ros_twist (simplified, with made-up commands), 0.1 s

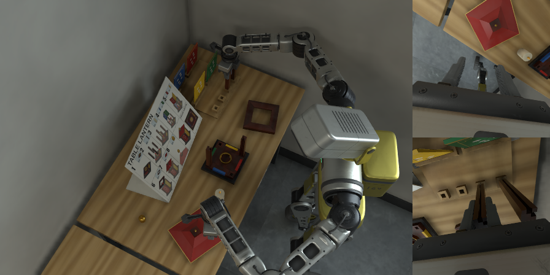R 446 -504 125, 0 0 -100, -36 -93 0, 18. L 449 220 238, 0 0 -100, 0 -100 0, 60. Base. Camera 404 699 1856, 5 -45 -89, -100 -10 -1

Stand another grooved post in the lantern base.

right_twist: {linear: {x: 0.000, y: 0.001, z: 0.050}, angular: {x: 0.00, y: 0.00, z: 0.00}}
right_gripper: {position: 0.000}
left_twist: {linear: {x: 0.000, y: 0.000, z: 0.000}, angular: {x: 0.00, y: 0.00, z: 0.00}}
left_gripper: {position: 0.060}
cmd_vel: {linear: {x: 0.000, y: 0.000}, angular: {z: 0.00}}
